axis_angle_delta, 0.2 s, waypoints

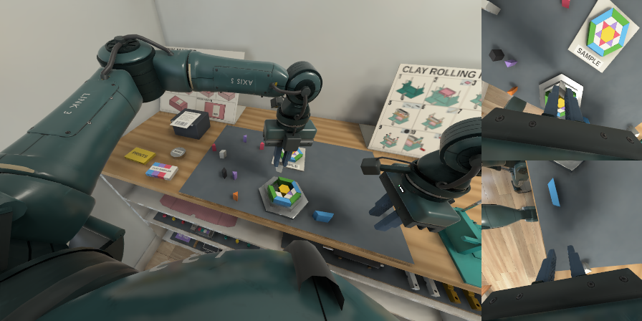R 359 -211 75, 0 0 -100, 99 13 0, 24. L 441 25 100, 0 1 -100, 34 -94 -1, 13. Base. Camera 106 26 417, 67 23 -70, 33 -95 0

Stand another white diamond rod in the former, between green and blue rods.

right position: -0.3 -1.9 0.1; rotation: -0.90 0.33 0.27 0.4
left position: -2.8 -3.8 -0.5; rotation: 0.00 0.02 1.00 10.3; gripper: 1.1
base: 0.0 0.0 0.0
